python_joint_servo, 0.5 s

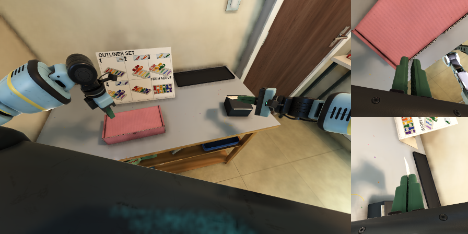R joints 111 43 -132 81 -148 -30 -13, 609 -186 183, 44 82 -36, 46 14 88, 0. L joints 69 67 -54 116 80 -98 15, 400 357 176, 0 -1 -100, -48 -88 1, 7. Torso joints 493. Base. Head 12 51. Camera 120 16 590, 61 13 -78, 21 -98 0
right.servo_j([1.936, 0.758, -2.296, 1.408, -2.589, -0.522, -0.234])
right.gripper.move(0.000)
left.servo_j([1.204, 1.175, -0.945, 2.026, 1.402, -1.710, 0.266])
left.gripper.move(0.007)
torso.move(0.493)
base.move(0.000, 0.000, 0.000)
head.move(0.213, 0.896)

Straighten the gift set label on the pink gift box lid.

right.servo_j([1.846, 0.627, -2.132, 1.581, -2.517, -0.286, -0.357])
left.servo_j([1.221, 1.121, -0.966, 1.894, 1.358, -1.700, -0.034])
left.gripper.move(0.008)
head.move(0.211, 0.895)
